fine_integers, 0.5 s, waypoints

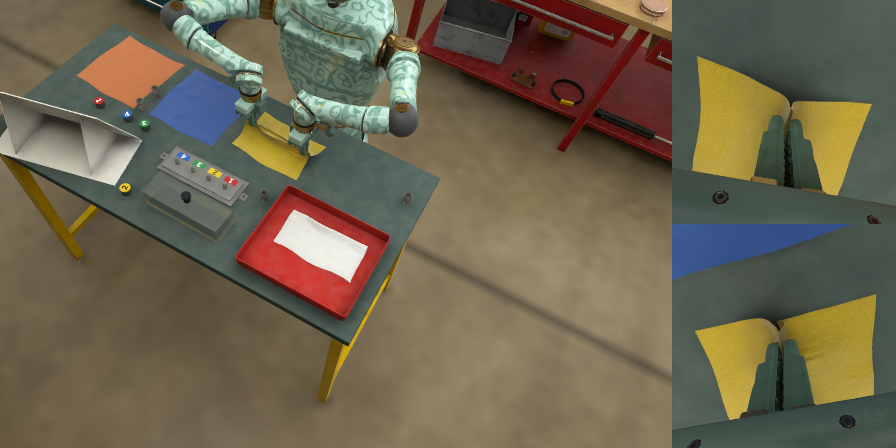R 401 -117 898, -1 0 -100, -100 8 1, 2. L 419 88 899, -2 1 -100, 100 -6 -2, 3. Base. Camera 1402 585 2271, -49 -17 -85, -46 88 9
40065,-11652,89807,21255,-23058,-127,249,41864,8783,89898,-22765,-21349,97,323,0,0,0

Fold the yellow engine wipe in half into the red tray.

40068,-11645,91055,21224,-23061,-156,21,41844,8707,91121,-22778,-21359,156,162,8,6,2
